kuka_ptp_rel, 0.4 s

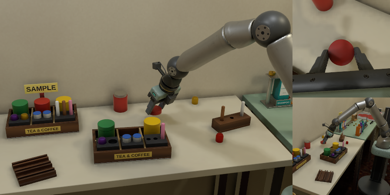R joints 57 34 1 95 -7 23 11, 398 -545 875, 23 -41 -88, -88 -48 0, 56. Torso joints 421. Camera 745 754 1573, -21 -87 -44, -97 23 2

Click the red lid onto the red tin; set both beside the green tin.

PTP_REL {A1 -1.01, A2 6.20, A3 0.36, A4 -18.76, A5 0.83, A6 12.60, A7 -0.54}
GRIP(45.7)
